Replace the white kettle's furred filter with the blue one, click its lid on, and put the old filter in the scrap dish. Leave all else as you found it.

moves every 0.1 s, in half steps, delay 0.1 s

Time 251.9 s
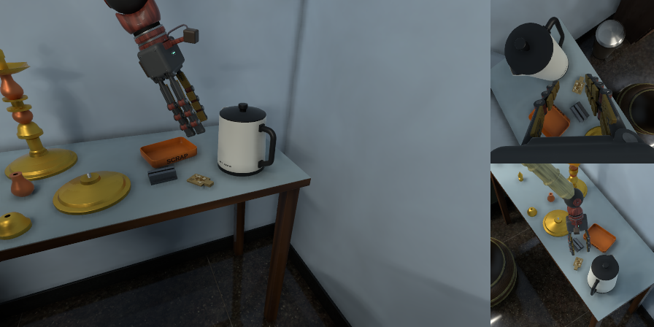C530 R475555392536593505483511402058e422416319

R497560493500528530500
R499560496500528530500
R499558496500528528500
R499550496501526524500
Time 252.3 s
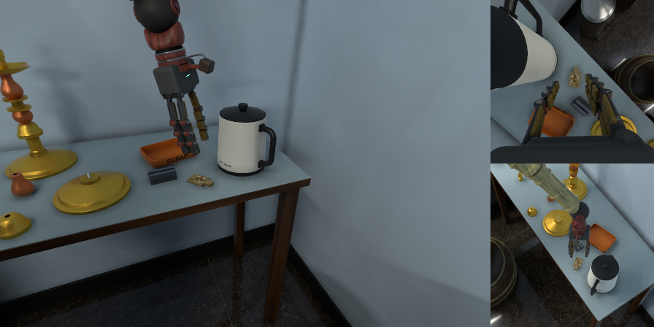C530 R474568392517599498463505407058e430427323

R499542496501522520500
R498526498502514516500
R498516498501508510500
R500506498501504504500
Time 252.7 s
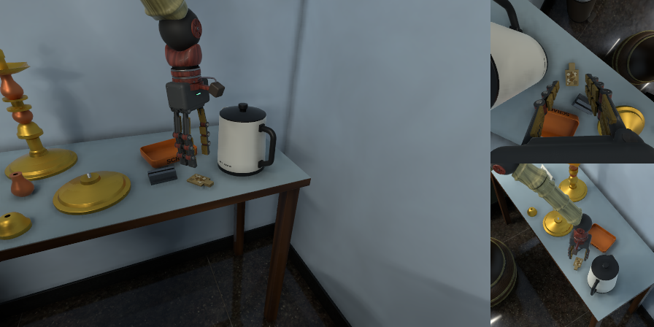C530 R474575391505600497453500412058e434432325

hold
hold
R498496498500500500500
hold
hold
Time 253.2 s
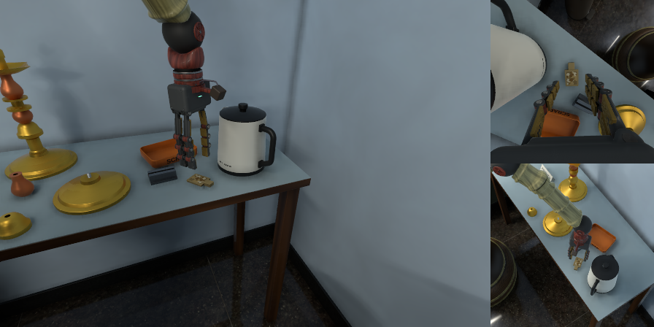C530 R474575391504600497451500413058e435433325

hold
hold
hold
R498498498
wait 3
R500516500
R498534500
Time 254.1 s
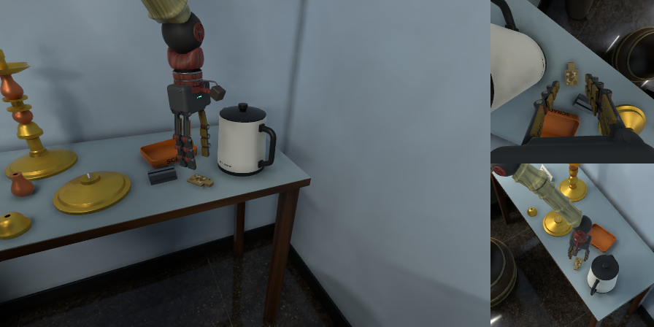C530 R474576391504600497451500413058e435434325

R496552499500502500500
R498548500
R498540498
R500530498
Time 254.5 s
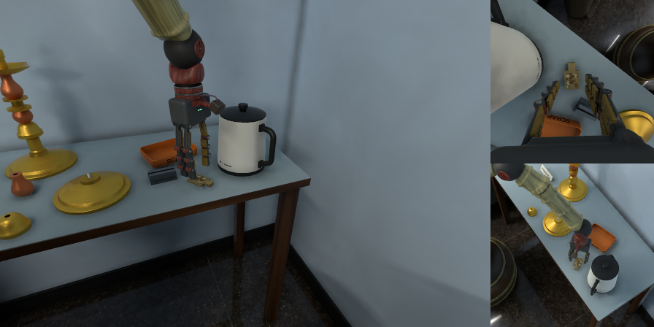C530 R473586392504600497450500413058e437441328

R498522498
R498518498
hold
R500500498
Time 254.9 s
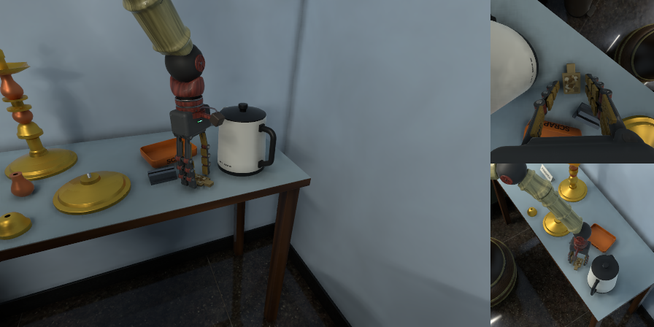C530 R473591392504600497451500413058e437444329

hold
hold
R500496498500500500477
hold
hold
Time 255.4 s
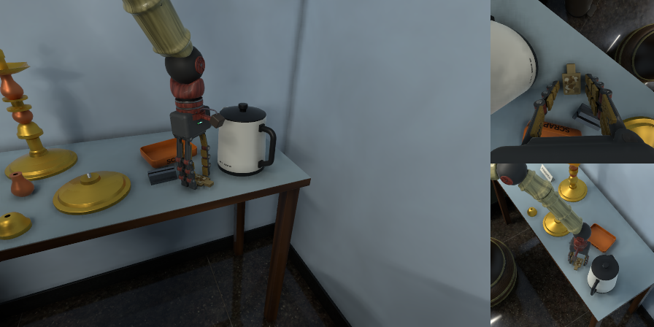C530 R473591392504600497451500413058e437445329

hold
hold
hold
hold
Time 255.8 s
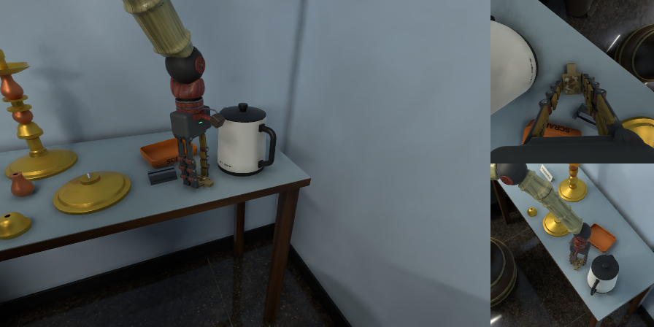C530 R473591392504600497451500413041e437445329

hold
R500484498
R500464498502502500495
R495446505502506500500
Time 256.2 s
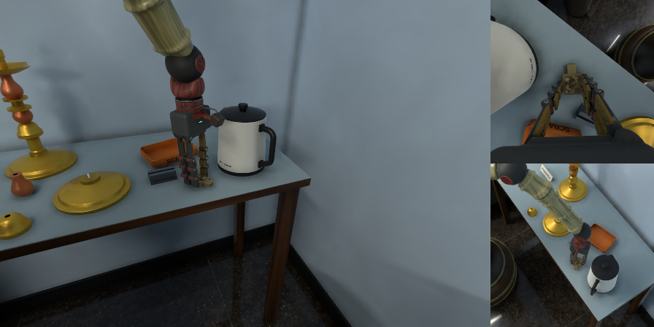C530 R473590392504600497450500413039e437444329

R486440514500512500500
R469448534498516500500
R451462560500520500500
R435478575500522500500
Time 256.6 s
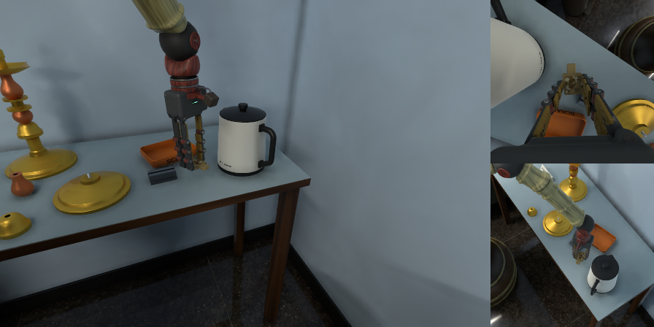C530 R469579397504600497443500418039e434438328

R427486584500522500500
R429490585500520500500
R432494581502520500500
R437496574502518500500
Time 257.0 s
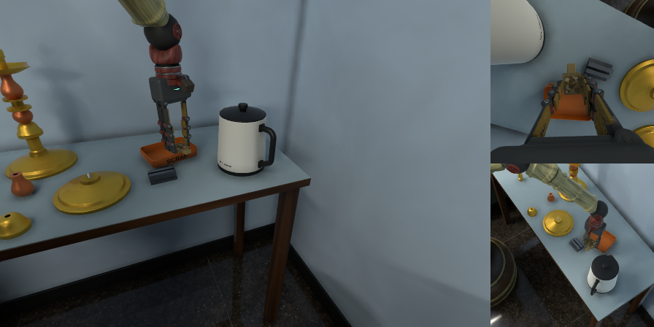C530 R455577414504600496431500427039e425444335

R446494563502516500500
R459496547502512500500
R473496531502508502500
R486496516
